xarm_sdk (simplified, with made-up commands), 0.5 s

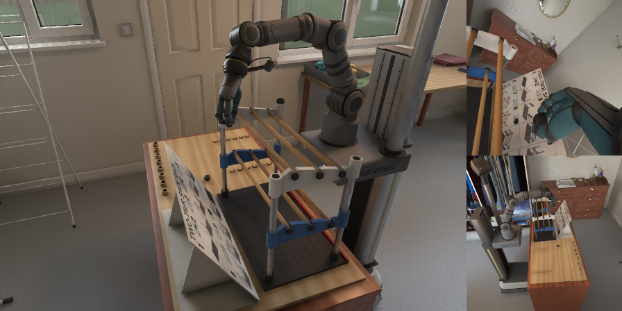R 551 178 382, 0 0 -100, 73 69 0, 18, tips 12 25 105, 20 55 103, 3 56 102. Base. Camera 759 866 704, -25 -82 -51, -95 31 -2
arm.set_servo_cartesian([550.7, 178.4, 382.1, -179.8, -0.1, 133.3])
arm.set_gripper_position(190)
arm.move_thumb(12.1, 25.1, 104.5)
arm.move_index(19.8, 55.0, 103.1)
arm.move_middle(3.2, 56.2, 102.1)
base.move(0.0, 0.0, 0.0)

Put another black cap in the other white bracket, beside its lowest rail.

arm.set_servo_cartesian([468.0, 294.9, 411.2, -179.7, -0.3, 135.2])
arm.set_gripper_position(32)
arm.move_thumb(12.3, 37.6, 101.0)
arm.move_index(18.3, 50.5, 102.0)
arm.move_middle(3.1, 49.8, 99.4)
base.move(-0.1, -0.1, 0.0)
